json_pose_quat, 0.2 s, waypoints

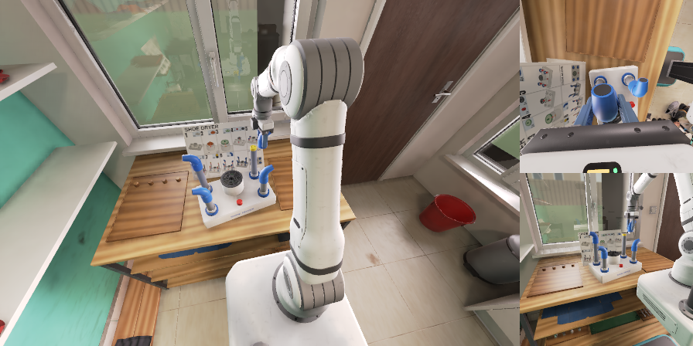R 585 5 316, 0 0 -100, -99 -17 0, 41. Base. Head -12 49. Camera 0 134 790, 65 -13 -75, -20 -98 0
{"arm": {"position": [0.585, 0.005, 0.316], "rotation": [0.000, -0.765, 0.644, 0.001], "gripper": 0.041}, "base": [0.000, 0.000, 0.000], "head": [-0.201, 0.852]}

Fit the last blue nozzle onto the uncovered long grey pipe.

{"arm": {"position": [0.605, 0.037, 0.324], "rotation": [0.002, -0.771, 0.637, -0.003], "gripper": 0.029}}
